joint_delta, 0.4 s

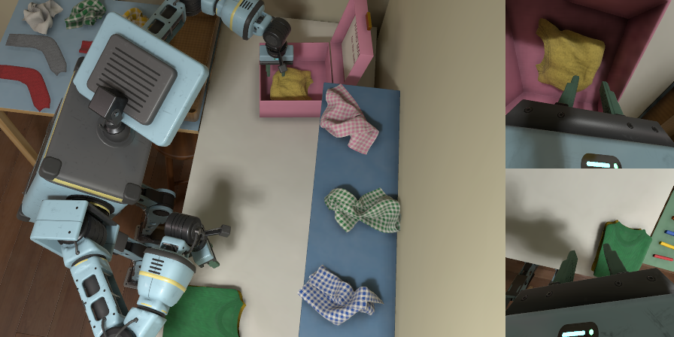R joints 135 60 -90 139 90 -90 50, 395 -227 970, 26 0 -97, 48 -86 13, 49. L joints 133 72 -108 95 93 -83 -61, 496 476 880, 1 1 -100, -99 -12 -2, 40. Torso joints 367. Base. Camera 578 -639 2399, -7 43 -90, 99 13 -1

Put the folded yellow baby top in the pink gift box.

L524482528466517447484520 B500500500
